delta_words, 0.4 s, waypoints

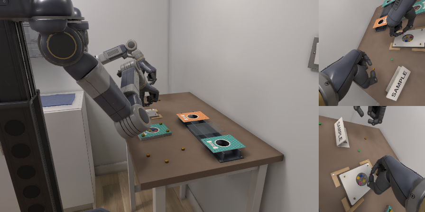R -61 373 1010, 0 100 0, 64 0 77, 0, tips 18 35 106, 19 56 108, 7 44 68, -10 41 61, -21 40 55. L -66 315 1209, 1 100 0, -87 1 49, 9, tips 17 -30 107, 18 -64 108, 6 -44 74, -10 -40 66, -22 -39 59. Base. Camera 416, 0 34 94, 100 1 0

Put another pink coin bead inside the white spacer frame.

R left 4 down 36 away 2 tipaway 0 open 1t500501500i500498499r500500501l500500500 L right 0 close 1t500500500i500500500m500500500r500500500l500500500
